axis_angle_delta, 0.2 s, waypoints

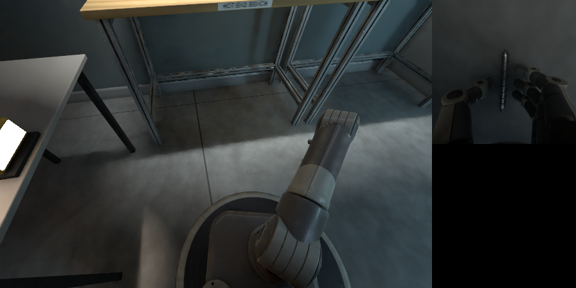R 588 -410 51, 0 0 -100, 74 -67 0, 40, tips 0 -33 175, 30 30 178, 0 31 178, -30 31 178. Base. Head 4 55. Camera 12 162 1006, 58 4 -82, 7 -100 0

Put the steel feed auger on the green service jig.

position: 0.0 0.0 -1.5; rotation: 0.81 0.04 0.58 0.2; thumb: 0.0 0.0 0.0; index: 0.0 0.0 0.0; middle: 0.0 0.0 0.0; ring: 0.0 0.0 0.0
base: -0.1 0.0 0.0
head: 0.2 0.0
